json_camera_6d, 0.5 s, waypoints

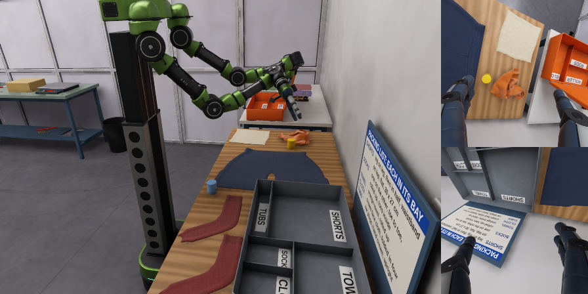R 345 -142 1272, 41 90 -10, 22 1 98, 126, tips 0 -75 146, 12 74 147, -12 74 147. L 411 -376 1817, -11 73 67, 8 -67 74, 126, tips 0 75 145, 12 -74 147, -12 -74 147. Base. Camera 849, -5 -90 -42
{"right": {"position": [0.345, -0.142, 1.272], "rotation": [-0.883, 0.427, 0.193, 0.218, 0.012, 0.976], "gripper": 0.126, "thumb": [0.000, -0.075, 0.146], "index": [0.012, 0.074, 0.147], "middle": [-0.012, 0.074, 0.147]}, "left": {"position": [0.411, -0.376, 1.817], "rotation": [-0.991, -0.132, -0.015, 0.077, -0.665, 0.743], "gripper": 0.126, "thumb": [0.000, 0.075, 0.145], "index": [0.012, -0.074, 0.147], "middle": [-0.012, -0.074, 0.147]}, "base": [0.000, 0.000, 0.000]}

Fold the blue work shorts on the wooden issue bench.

{"right": {"position": [0.345, -0.142, 1.272], "rotation": [-0.883, 0.427, 0.193, 0.219, 0.011, 0.976], "gripper": 0.126, "thumb": [0.000, -0.075, 0.146], "index": [0.012, 0.074, 0.147], "middle": [-0.012, 0.074, 0.147]}, "left": {"position": [0.411, -0.376, 1.817], "rotation": [-0.991, -0.131, -0.015, 0.077, -0.666, 0.742], "gripper": 0.126, "thumb": [0.000, 0.075, 0.145], "index": [0.012, -0.074, 0.147], "middle": [-0.012, -0.074, 0.147]}, "base": [0.056, 0.099, -0.034]}
